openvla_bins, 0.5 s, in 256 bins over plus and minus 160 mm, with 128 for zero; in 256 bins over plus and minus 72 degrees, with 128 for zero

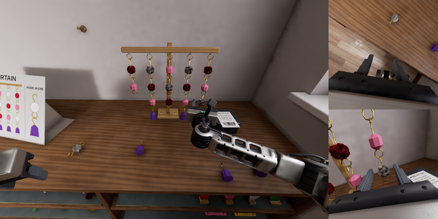R 168 -30 585, 23 -56 80, 97 14 -18, 56. L -332 168 312, -11 58 81, 95 -18 26, 56. Base. Head -18 35. Camera 1248, 0 -82 -58

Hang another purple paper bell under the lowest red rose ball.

122 169 85 110 123 130 131 128 128 128 128 128 128 129 128 128 128 128 128
